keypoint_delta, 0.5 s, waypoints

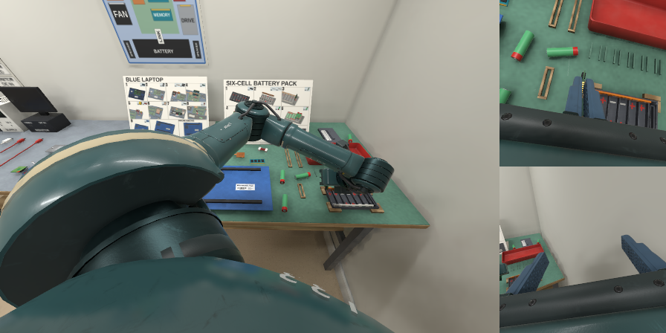R 479 54 -52, 53 11 84, 83 -28 -49, 110. L 260 409 389, 0 75 66, 100 1 -1, 5. Base. Head 53 42. Camera 489, 0 67 74, 100 0 0

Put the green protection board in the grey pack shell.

R500500500 L631499476499497501509498501 B500500500 E499500
